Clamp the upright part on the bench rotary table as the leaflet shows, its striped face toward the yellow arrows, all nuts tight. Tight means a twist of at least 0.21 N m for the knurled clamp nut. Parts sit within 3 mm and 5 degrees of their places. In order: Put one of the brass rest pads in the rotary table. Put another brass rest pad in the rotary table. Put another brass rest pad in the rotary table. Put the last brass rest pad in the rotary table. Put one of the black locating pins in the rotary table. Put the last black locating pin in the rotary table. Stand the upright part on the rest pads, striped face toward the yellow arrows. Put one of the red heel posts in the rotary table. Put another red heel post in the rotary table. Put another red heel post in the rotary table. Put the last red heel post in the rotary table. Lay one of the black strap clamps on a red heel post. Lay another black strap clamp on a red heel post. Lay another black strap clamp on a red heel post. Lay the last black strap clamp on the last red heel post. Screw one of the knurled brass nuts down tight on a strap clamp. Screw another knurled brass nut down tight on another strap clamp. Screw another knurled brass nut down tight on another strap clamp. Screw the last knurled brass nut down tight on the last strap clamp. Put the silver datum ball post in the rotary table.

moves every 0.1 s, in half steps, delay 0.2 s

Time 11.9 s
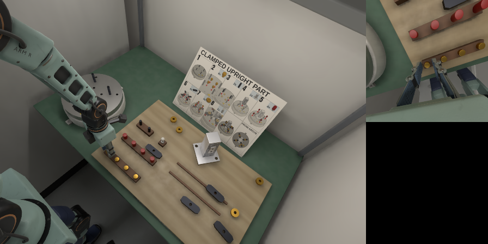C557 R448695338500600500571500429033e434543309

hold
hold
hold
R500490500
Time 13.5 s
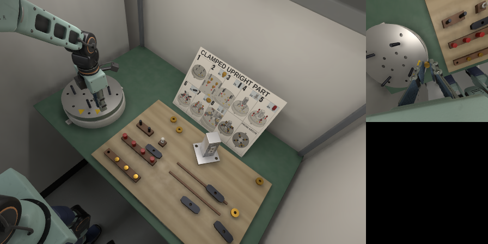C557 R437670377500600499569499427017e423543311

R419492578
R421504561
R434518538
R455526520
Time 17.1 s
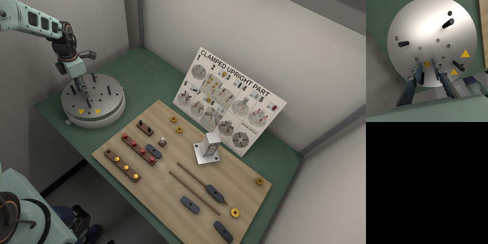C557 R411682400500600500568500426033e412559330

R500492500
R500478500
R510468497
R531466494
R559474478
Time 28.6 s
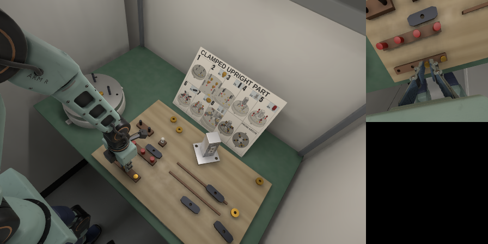C557 R468691322501600501575500434017e446541297

R475464585500494500500
R467472604500492500500
R462478608500492500500
R457480609501492502500
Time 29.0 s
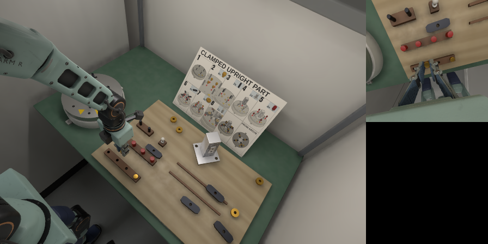C557 R464681336501600501577500436017e438537296

R452482608501490502500
R447484604503490500500
R441484601503492500500
R436482597503492500500
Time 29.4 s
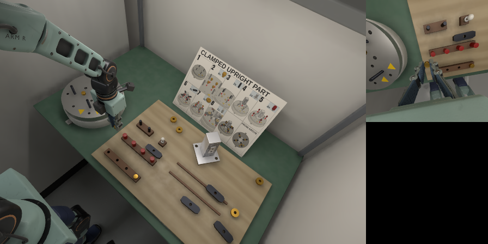C557 R453677360501600500581500442017e433541305

R431482591500494500500
R425484583
R419486572503498500500
R422492555
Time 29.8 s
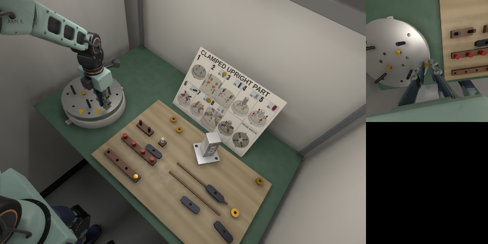C557 R439673381501600500584500446017e428545314

R436502534
R459514519
R483524508
R496526501
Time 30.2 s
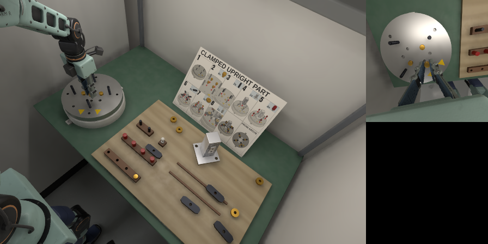C557 R423672391501600501584500446017e421549320

R499520498
R499512498
R500506500
hold
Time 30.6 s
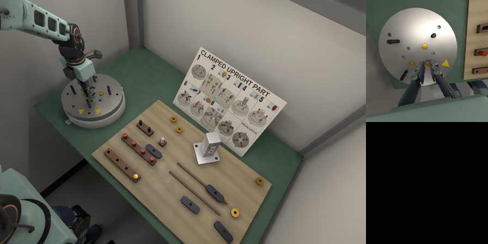C557 R422677392500600502584501446017e420552323

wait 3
R500502500
R499504498
R499506498
R500508500
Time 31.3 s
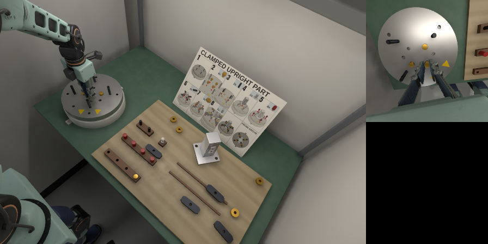C557 R422678392500600502584501446017e420552323

R500510500
R500510500
R500510500
R500510500
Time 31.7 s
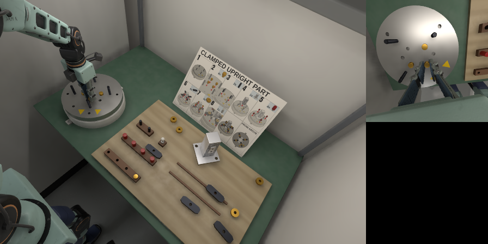C557 R422680392500600502584501446017e420553324

R500510500
R500508500
R500506500
hold
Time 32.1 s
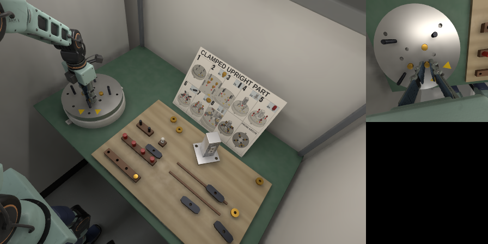C557 R422682392500600501584501446017e420554325

hold
R500500500
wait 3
R500500500500500500516
hold
hold
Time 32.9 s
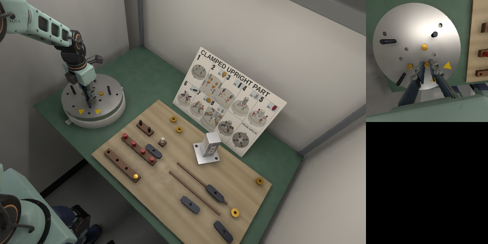C557 R422682392500600502584501446017e420554325

hold
hold
hold
R500496500
R500482500
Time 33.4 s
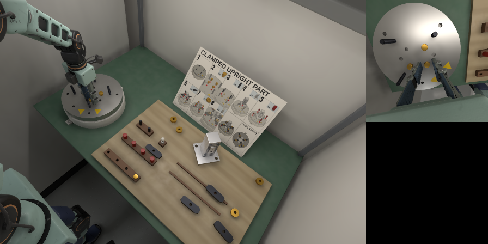C557 R422682392500600502584501446033e420554325

R508472497
R525470490
R550476479
R577488459500502500500
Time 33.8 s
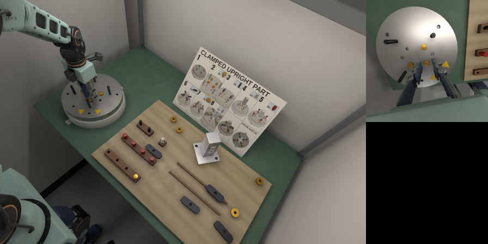C557 R423678391500600502584501446033e420552323

R590500436
R590506420497502500500
R581510412497504500500
R574512405
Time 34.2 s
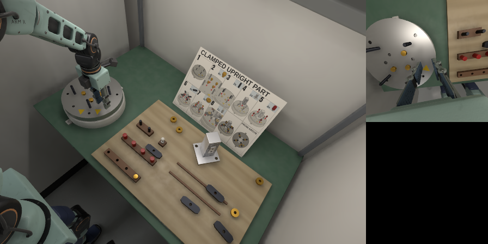C557 R440676381500600502584501446033e427548317

R567512400
R563512396499502498500
R558512395
R553512391500502500500
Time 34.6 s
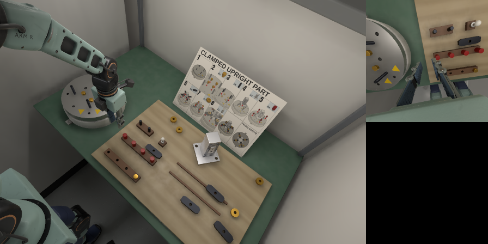C557 R456679359500600501583500444033e434542307

R551512393
R550516391497502500500
R547520393497504500500
R542522404
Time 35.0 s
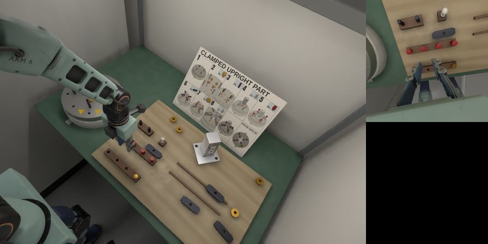C557 R468682335501600502582501443033e440538297

R538528418
R527538446
R515542471
R506536488
